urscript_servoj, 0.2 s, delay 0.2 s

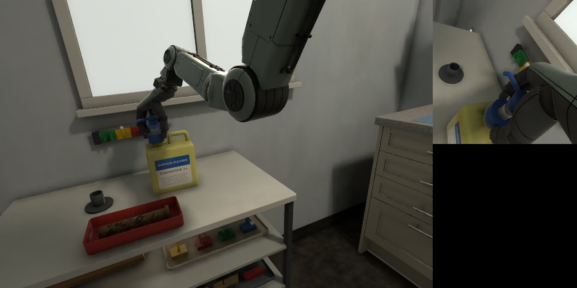R joints 10 21 89 19 -79 -31, 695 -24 216, 0 0 -100, 92 39 0, 50, tips 19 22 149, 31 91 150, 8 91 150, -13 48 79. Torso joints 814. Camera 2 300 414, 71 -62 -33, -68 -73 -8
servoj([0.1747, 0.3735, 1.5489, 0.3387, -1.3709, -0.5450])
rq_move(144)
set_thumb([0.019, 0.022, 0.149])
set_index([0.031, 0.091, 0.150])
set_middle([0.008, 0.091, 0.150])
set_ring([-0.013, 0.048, 0.079])
set_torso([0.814])

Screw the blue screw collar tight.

servoj([0.0846, 0.3160, 1.6353, 0.0412, -1.3096, -0.0567])
rq_move(183)
set_thumb([0.021, 0.037, 0.147])
set_index([0.030, 0.084, 0.149])
set_middle([0.007, 0.082, 0.148])
set_ring([-0.013, 0.048, 0.075])
